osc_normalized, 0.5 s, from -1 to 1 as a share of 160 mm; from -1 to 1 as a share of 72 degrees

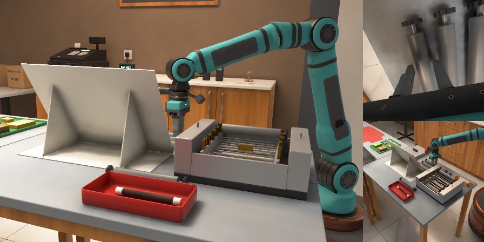R 702 -300 8, 0 0 -100, 87 49 0, 37. Camera 1440 533 296, -65 -73 -21, -75 67 3

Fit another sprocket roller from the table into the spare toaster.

[-0.004, -0.002, -0.033, 0.001, 0.001, 0.000, 1.00]
